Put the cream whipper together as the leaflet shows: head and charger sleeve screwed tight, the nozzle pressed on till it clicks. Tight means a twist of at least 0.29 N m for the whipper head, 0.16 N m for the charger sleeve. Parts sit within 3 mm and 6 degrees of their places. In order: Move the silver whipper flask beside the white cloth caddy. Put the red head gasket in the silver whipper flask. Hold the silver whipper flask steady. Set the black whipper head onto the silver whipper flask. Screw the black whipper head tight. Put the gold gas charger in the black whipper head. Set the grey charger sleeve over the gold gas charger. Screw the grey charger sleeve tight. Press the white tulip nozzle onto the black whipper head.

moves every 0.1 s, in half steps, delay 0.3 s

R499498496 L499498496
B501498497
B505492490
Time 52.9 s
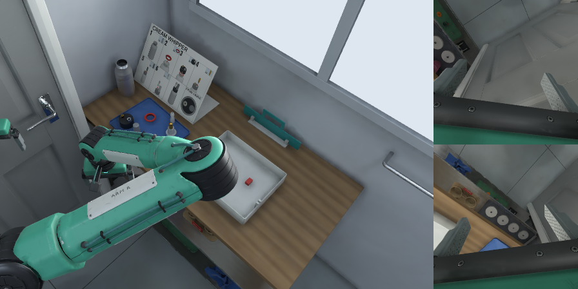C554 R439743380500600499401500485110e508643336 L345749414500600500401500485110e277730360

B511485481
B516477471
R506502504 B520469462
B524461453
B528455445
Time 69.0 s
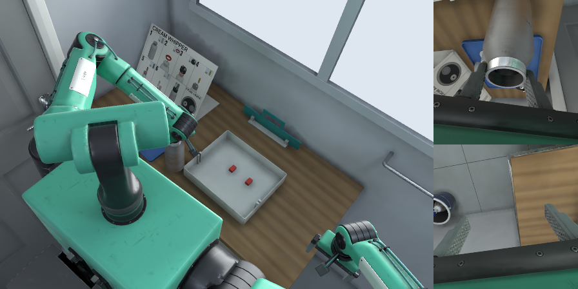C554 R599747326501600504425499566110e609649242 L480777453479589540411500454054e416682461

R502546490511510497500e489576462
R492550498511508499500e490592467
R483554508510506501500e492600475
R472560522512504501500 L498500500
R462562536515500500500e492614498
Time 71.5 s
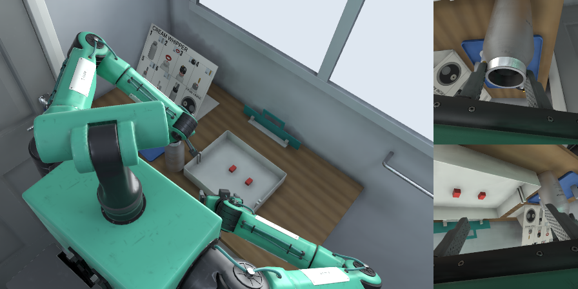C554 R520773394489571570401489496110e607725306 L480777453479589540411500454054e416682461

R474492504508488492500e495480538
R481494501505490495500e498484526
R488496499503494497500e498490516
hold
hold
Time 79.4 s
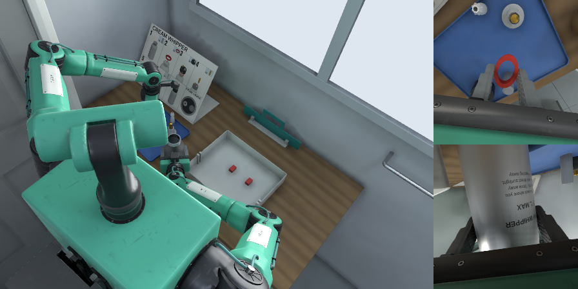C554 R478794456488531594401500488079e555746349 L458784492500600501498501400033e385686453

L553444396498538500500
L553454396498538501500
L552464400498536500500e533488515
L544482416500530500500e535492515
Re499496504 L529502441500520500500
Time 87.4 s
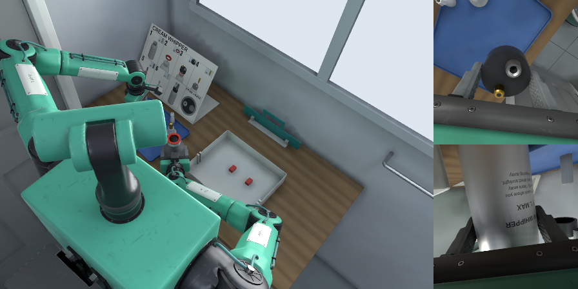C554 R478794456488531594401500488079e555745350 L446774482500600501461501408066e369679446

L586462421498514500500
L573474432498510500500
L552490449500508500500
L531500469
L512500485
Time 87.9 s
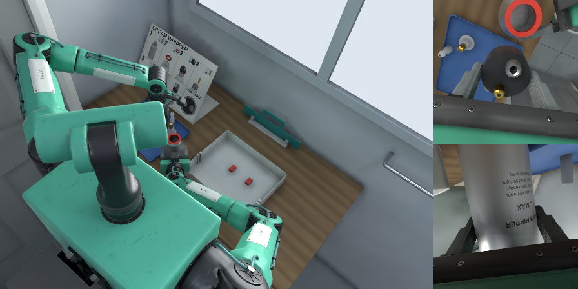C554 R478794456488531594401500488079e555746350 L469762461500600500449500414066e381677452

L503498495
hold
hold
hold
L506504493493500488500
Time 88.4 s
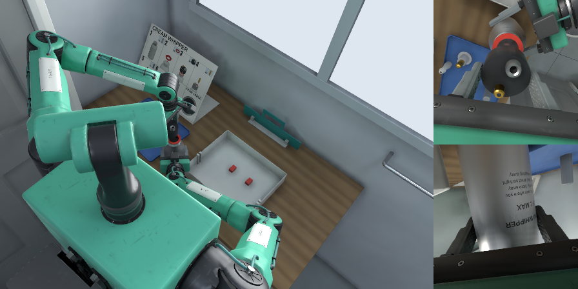C554 R478794456488531594401500488079e555745350 L477761454500600500446500416066e388678455

L511510490487500478500
L509518490485500478500e472508489
L508522492488502481500
L506524493
L503520495499500496500
L503510495
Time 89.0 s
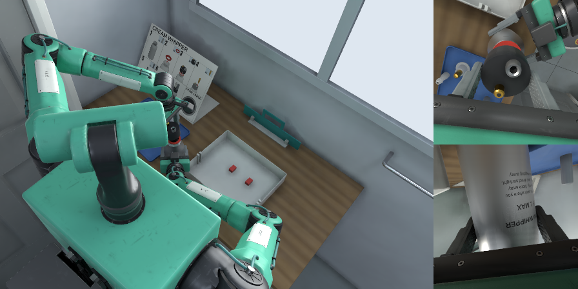C554 R478794456488531594401500488079e555745350 L478764453511599492446500416066e384680453

L505504495
L508500494501500502500
L508500494503500505500
L506502493506500510500
L504502493507500512500
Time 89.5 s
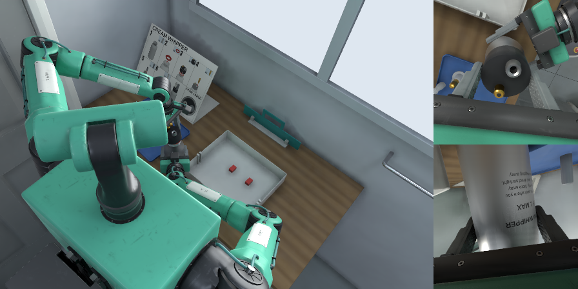C554 R478794456488531594401500488079e555745350 L479768452516598490446500416066e383682453

L503504495509500513500
L503504495509500513500
L501506496507500512500
L501506496506500510500
L499508498
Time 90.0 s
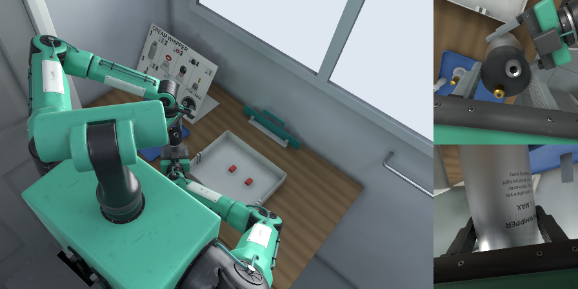C554 R479794455488530595401500488079e555745350 L480770452507600495446500416066e389682455

L499508498501500502500
hold
hold
L499500498500522500500
L500500498500550500500e510494502
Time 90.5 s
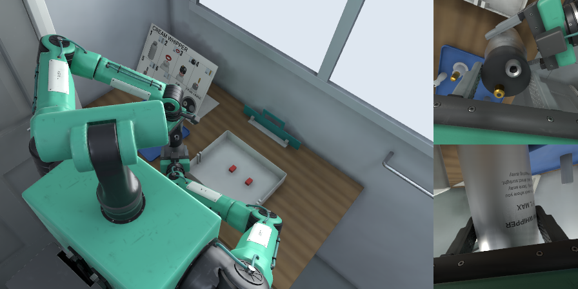C554 R478794455488531594401500488079e555745350 L480772452500600500446500416066e394682457

L501500496500582500500
L501500496502606500500
L499500496500616500500e512490503
L499500496500618500500
L499500496500618500500
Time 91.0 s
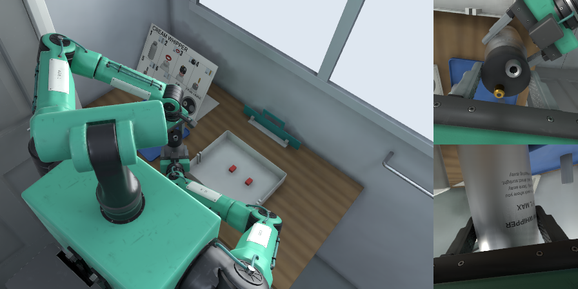C554 R478794455488531594401500488079e555745350 L480772452500600500421500438066e394681457

L499500496502618500500e510494502
L499500496500618502500
L499500496500618502500e514490503
L499500498500618502500
L497500497500618500500e510490502
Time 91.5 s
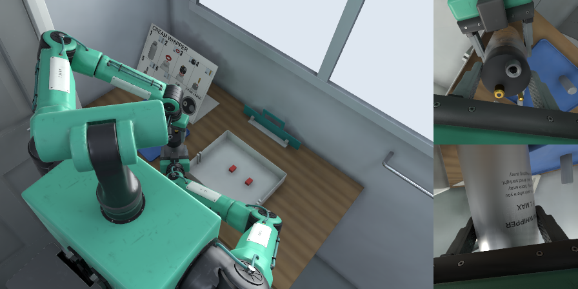C554 R478794455488530595401500488079e554745350 L481772452501600500408501539066e395679457

L497500497502618500500
L497500497502618500500
L499502498501616502500e509490504
L498502500501618502500
Re500500500 L498500500502618500500e512488503
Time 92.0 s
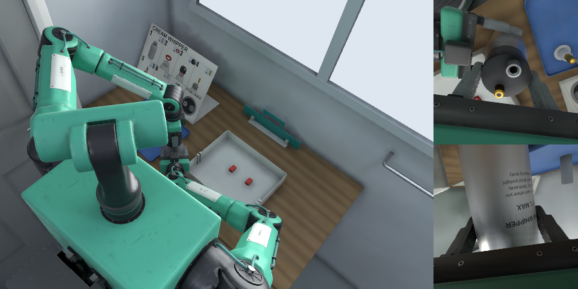C554 R478794455488531594401501488079e554745350 L481772451501600500480501598066e397676458

L498500500502618500500
L498500500502618500500
L498500500502618500500e508490502
L498500500502616500500
L500500500502618500500
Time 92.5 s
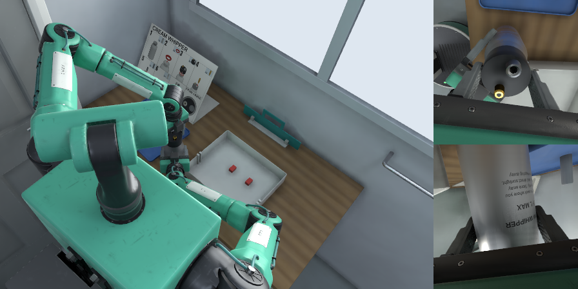C554 R478794456488531594401500488079e554745350 L481772451500600499583500555066e399673458

L500500500502618500500e498512500
L500500500500618500500
L500500500500618500500
L500500500500614500500
L500500498500594500500e506494501
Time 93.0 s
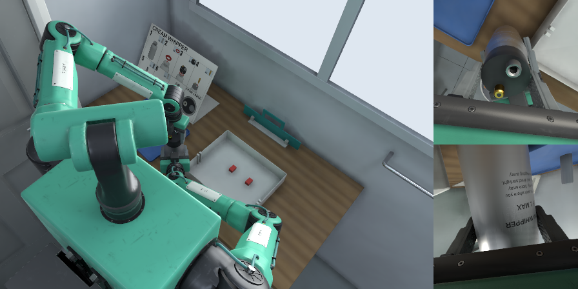C554 R478794456488531594401500488079e554745350 L480772451500600500593500463066e399672459

L500500498500570498500
L500500498500540500500
hold
hold
hold
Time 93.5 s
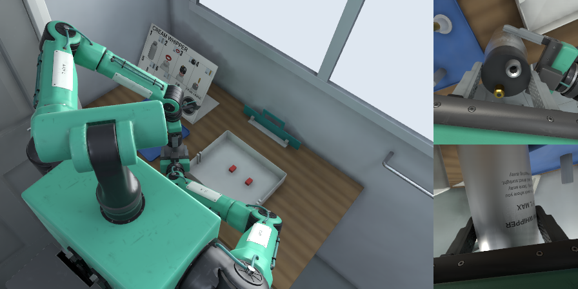C554 R478794456488531594401500488079e555745350 L480772451500600500518500402066e399672458

L500498498500500500500
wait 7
L500500498500476500510
L500500498500448500500
L500500498500416500500
L501500496502392500500e496508501
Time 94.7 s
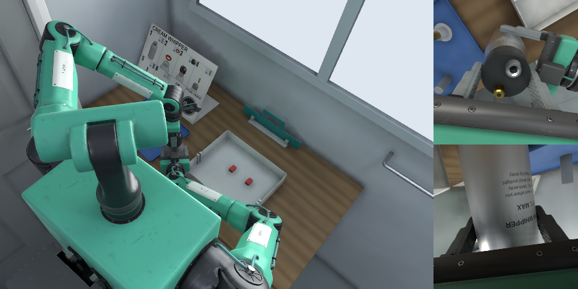C554 R478794456488531594401500488079e555745350 L480772451500600500511500401066e399672458

L499500496502380500500
L501498496500376500500e498510501
L500498498500376498500
L500498498500378500500e500508500
L501498496500378500500
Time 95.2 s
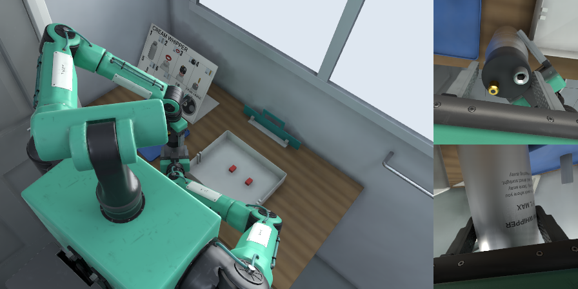C554 R478794456488531594401500488079e554745350 L480773451500600500578500437076e398674458

L501496496500378500500
L499498496500376500500e494512499
L500498498500376500500
L500498498500378500500e500506500
L500498498500378500500
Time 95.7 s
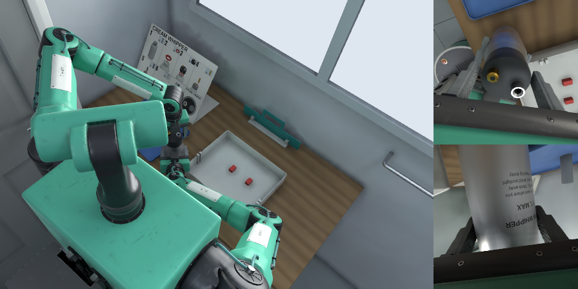C554 R478794456488531594401500488079e555745350 L480773451500600500590500543076e397677458

L501498496500378500500
L499498496500376500500
L500498498500376500500e498508500
L500498498500378500500
L501496496500378500500
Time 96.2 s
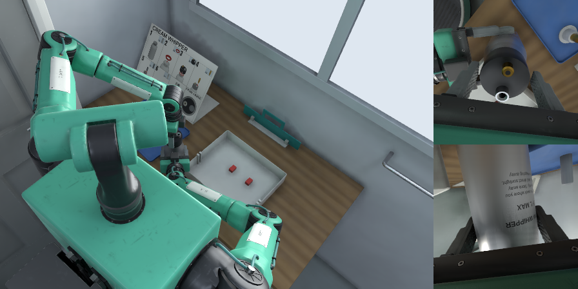C554 R478794456488531594401500488079e555745350 L480773452500600500512500599076e395680457

L499498496500380500500e499514498
L499498496500388500500
L500498498500404500500e500504500
L500498498500440500500
hold
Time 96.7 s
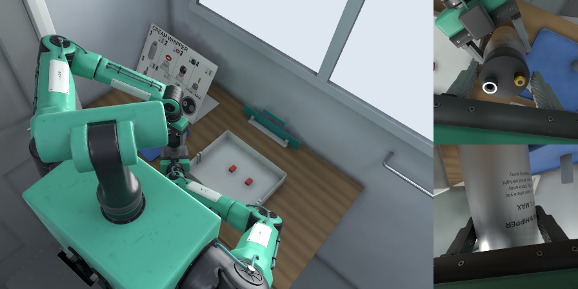C554 R478794455488531594401500488079e555745350 L480773451500600500416500554076e394683457

hold
hold
hold
L501500496500524500460
L501500496500550500460
L500498498500582500460
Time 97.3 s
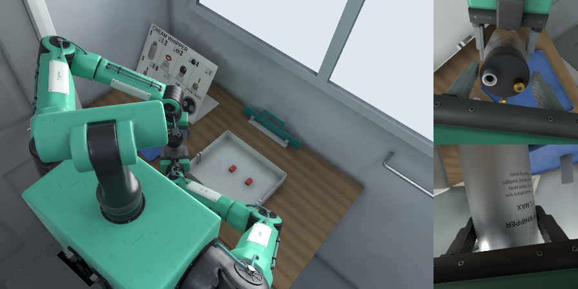C554 R478794456488531594401500488079e555745350 L480773452500600500400500500076e394683457

L499498498502608500490e505486503
L499498498502622500490
L499498498502624500490
L499498498500624502500e510492502
L499498498501622502500
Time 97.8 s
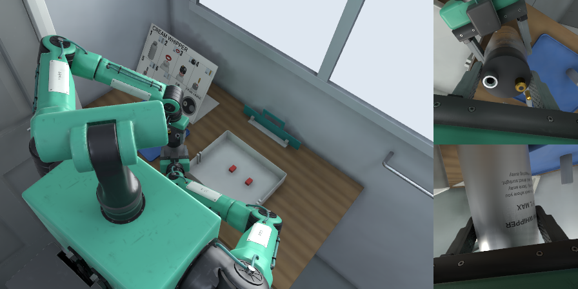C554 R478794456488531594401500488079e555745350 L480773452500600500415501552067e394682457

L499498498502622500500e514486503
L499498496502624500500
L499498498501624502500
L499498498500622502500
Re502500500 L499498498500622500500e510488502
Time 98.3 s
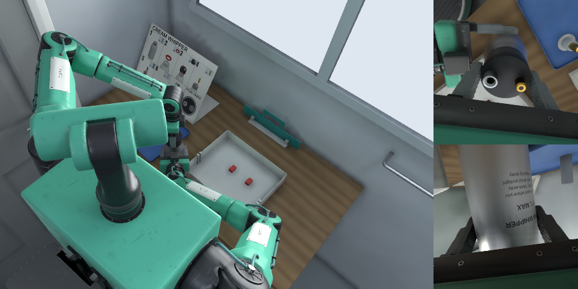C554 R478794456488531594401501488079e554745350 L480773451501600500510500599067e396679457

L499498498502622500500
L499498498502624500500
L500498498500624500500e507488504
L500498498500624500500
L500498498502622500500
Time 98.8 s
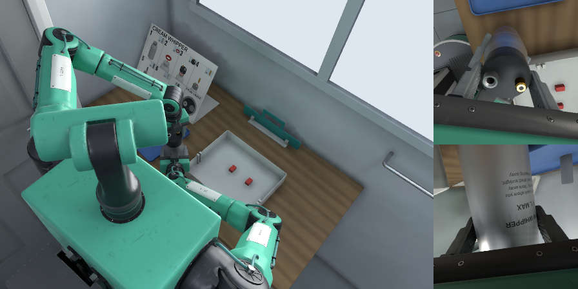C554 R478794456488531594401500488079e554745350 L480773451500600500594500534067e397677458

L500498498502622500500e508488502
L499498498500622500500
L500498498500612500500
L500498498500596500500e506492501
L500498498500558500500
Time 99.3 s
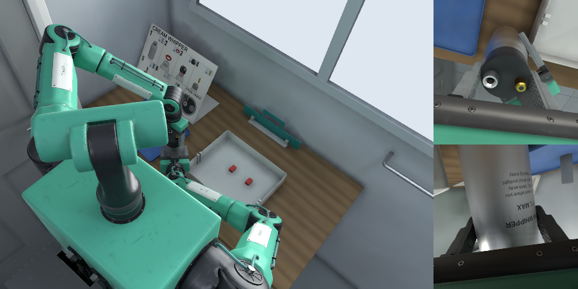C554 R478794456488531594401500488079e555745350 L480773451500600500579500439067e399674458

L500498498500522500500
hold
hold
L501498496500476500510
L501498496502450500500
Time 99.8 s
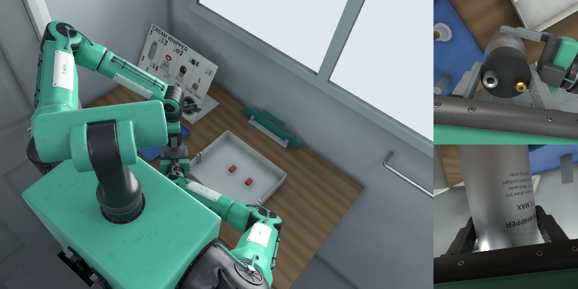C554 R478794456488531594401500488079e555745350 L480773452500600500512500401067e400672459

L499498498500418500500e498506500
L499496498500392500500
L501496496500378500500
L501498496500376500500e498512500
L501498496500378500500
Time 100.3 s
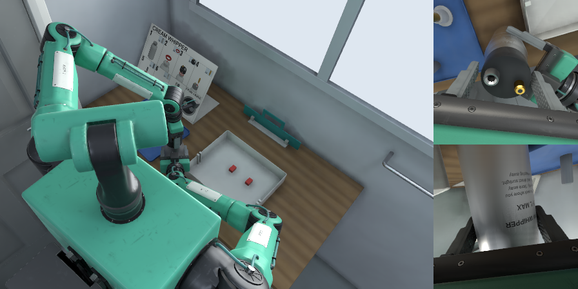C554 R478794456488531594401500488079e555745350 L480773452500600500544500410077e399673458

L501498496502378500500
L499498496502378500500e498510500
L500498498500378500500
L500498498500376500500e496512499
L500498498500376500500
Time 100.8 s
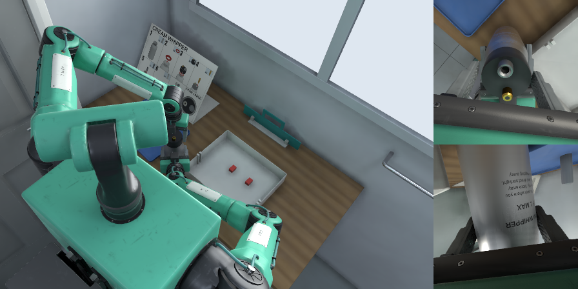C554 R478794456488531594401500488079e555745350 L480773451500600500600500500077e397676458

L500498498500378500500e498506500
L499498496500378500500
L499498496500376500500
L499498496500376500500e494510499
L500498498502378500500
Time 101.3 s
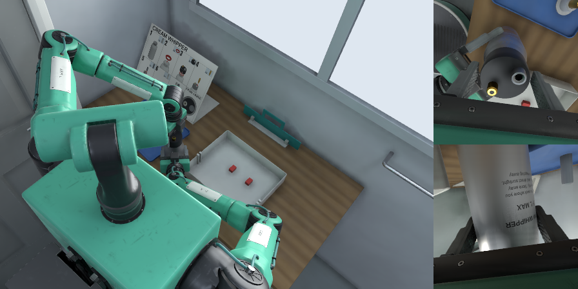C554 R478794456488531594401500488079e555745350 L480773452500600500544500590077e396679458

L501498496502378500500
L501498496500376500500e496510499
L500498498500378498500
L500498498500386500500
L501498496500398500500e500512498
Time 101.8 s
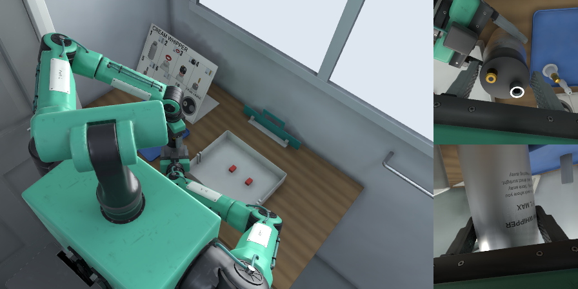C554 R478794456488531594401500488079e555745350 L480773452500600500438500578077e395682457

L501498496500436500500
hold
hold
hold
L499496498500524500460
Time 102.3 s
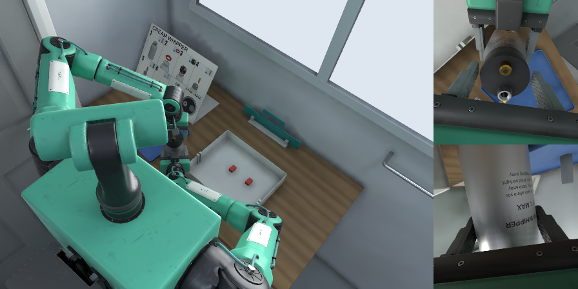C554 R478794456488531594401500488079e554745350 L480773451500600500400500498077e394684457

L499498498500550500460
L500498498500580500460e505490503
L499498498500602500490
L499498496500612500490
L499498496502614500490e505486503
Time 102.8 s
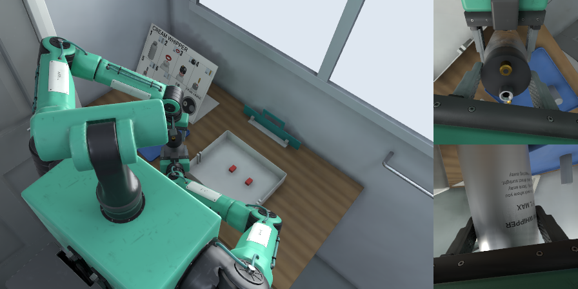C554 R478794455488531594401500487079e554745350 L480773452500600500400500508066e394684457

L499498496500616500500
L500498498500616502500
L500498498500614502500e512492503
L499498498500614500500
L499498498500616500500e510490502
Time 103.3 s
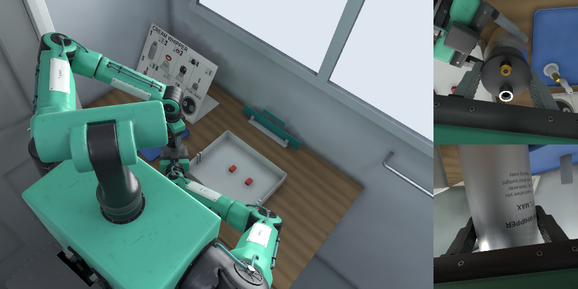C554 R478794455488531594401501488079e555745350 L480773451500600500457500590066e395681457

L497498495502616500500
L499498498501614502500
Re502500500 L499498498500614502500e512488503
L499498498500616502500
L499498498501616502500
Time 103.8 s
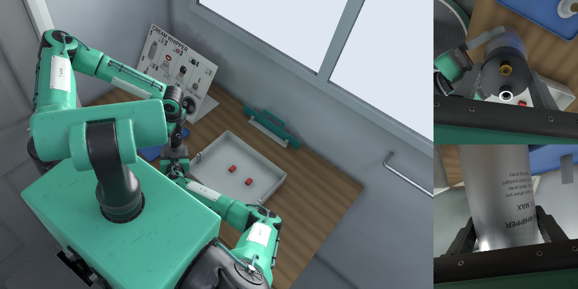C554 R478794456488531594401500488079e554745350 L481773451501600500557500582066e396678458

L499498498501614502500e509488504
L499498498501614502500
L499498498501614502500
L498498500501616502500e510488502
L498498500502616500500
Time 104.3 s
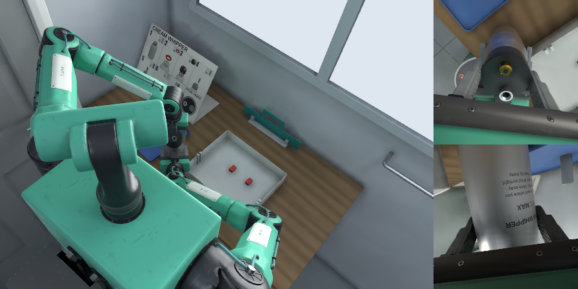C554 R478794456488531594401500488079e554745350 L481773451501600500600499491066e398676458

L500498498502612500500
Re500502502 L500498498502594500500e512490503
L500498498502570500500
L500498498502538500500
L500498498502514500500
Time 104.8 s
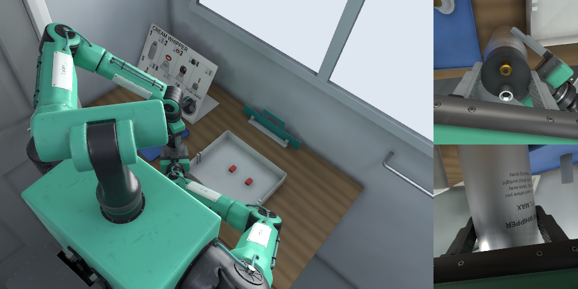C554 R478794456488530595401500488079e554745350 L480773451501600499543499410066e399674458

hold
hold
L500498498502476500511
L500498498502450500500
L500498498502420500500
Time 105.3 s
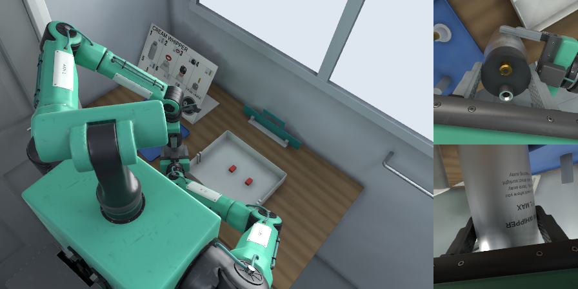C554 R478794456488531595401500488079e555745350 L480773451500600499511499401066e400672459

L501498496500398500500e500508500
L499498496500386500500
L499498498500384500500
L499498498500384500500e498510500
L501498496500386500500
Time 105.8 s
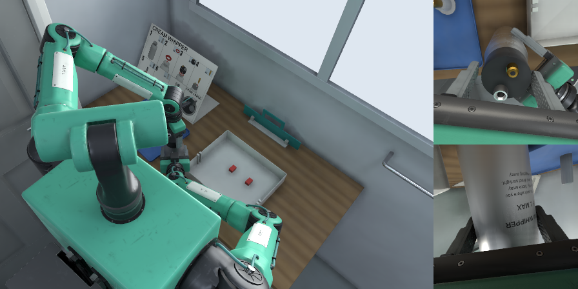C554 R478794456488531594401500488079e555745350 L480773452500600500552500414077e399674458

L503498497502386500500
L501498496502384500500e500510500
L499498498500384500500
L499498498500386500500
L500498498500386500500e500508500
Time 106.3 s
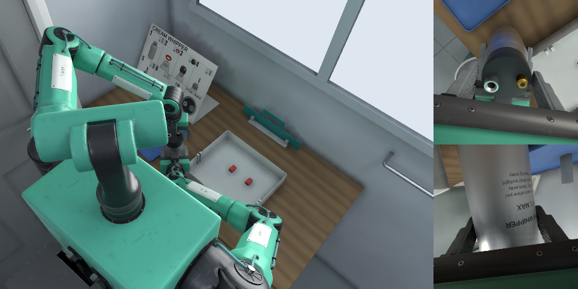C554 R478794456488531594401500488079e555745350 L480774452500600500599500513077e397677458

L501498496500384500500
L501498496500384500500
L499498496500384500500e494510499
L500498498500384500500
L500498498500384500500
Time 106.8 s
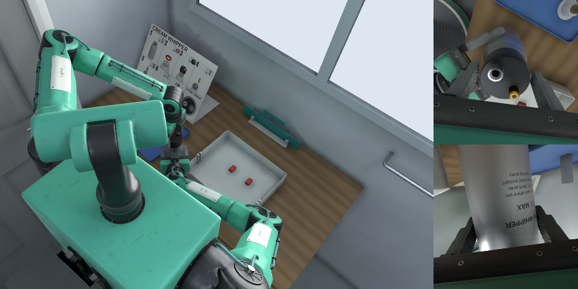C554 R478794456488531594401500488079e555745350 L480773452500600500538500592077e396679458

L501498496500386500500e496508499
L501496496502386500500
L501498496502384500500
L499500498500388500500e499514498
L500498498500406498500
